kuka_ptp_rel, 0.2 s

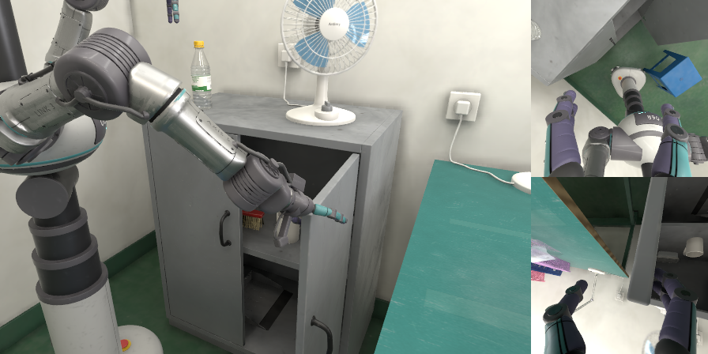R joints 129 39 -2 81 -112 24 -52, 476 -331 382, 75 28 -60, -53 80 -29, 67, tips 0 -40 96, 8 39 97, -8 39 97. L joints 164 -2 13 50 -2 -114 102, 299 131 694, 0 0 -100, 0 -100 0, 83, tips 0 50 96, 8 -49 97, -8 -49 97. Torso joints 230. Camera 231 -818 677, 27 88 -38, 96 -29 0

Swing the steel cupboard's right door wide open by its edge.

R: PTP_REL {A1 -4.09, A2 -2.50, A3 -2.09, A4 -7.83, A5 -2.81, A6 6.27, A7 5.82}
R: GRIP(67.0)
